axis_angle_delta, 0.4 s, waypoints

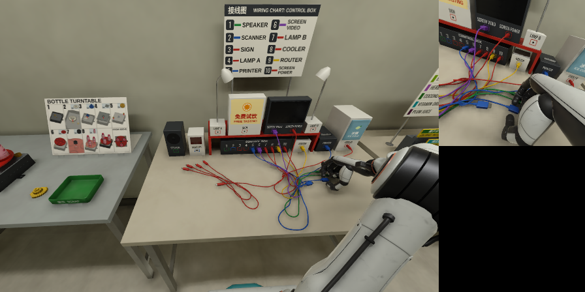R 543 -372 5, 3 34 -94, 100 -7 0, 14, tips 24 41 155, 24 92 156, 9 62 106, -14 57 94, -31 56 85. Base. Head -3 37. Camera 28 150 622, 80 -4 -60, -5 -100 0

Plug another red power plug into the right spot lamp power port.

position: -0.4 0.0 -0.9; thumb: 0.0 0.0 0.1; index: 0.0 -0.1 0.0; middle: 0.0 0.0 0.0; ring: 0.0 0.0 0.0; little: 0.0 0.0 0.0
base: 0.0 0.0 0.0
